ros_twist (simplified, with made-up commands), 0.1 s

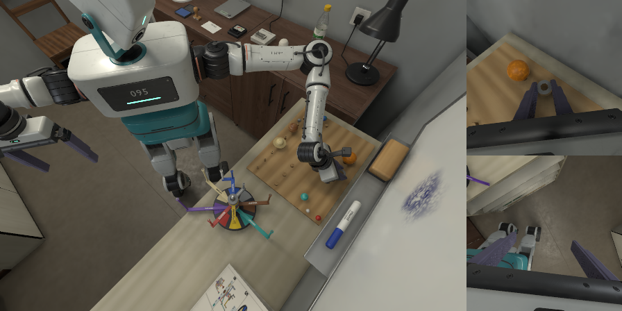R 283 -233 275, 0 0 -100, 0 -100 0, 128. L 399 631 31, 8 66 -74, 99 -13 0, 30. Base. Camera 636 200 785, -47 5 -88, 19 98 -5

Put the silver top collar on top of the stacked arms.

right_twist: {linear: {x: 0.000, y: 0.000, z: 0.000}, angular: {x: 0.00, y: 0.00, z: 0.00}}
right_gripper: {position: 0.128}
left_twist: {linear: {x: 0.012, y: -0.072, z: 0.141}, angular: {x: 0.00, y: 0.00, z: 0.08}}
left_gripper: {position: 0.000}
cmd_vel: {linear: {x: 0.000, y: 0.000}, angular: {z: 0.00}}
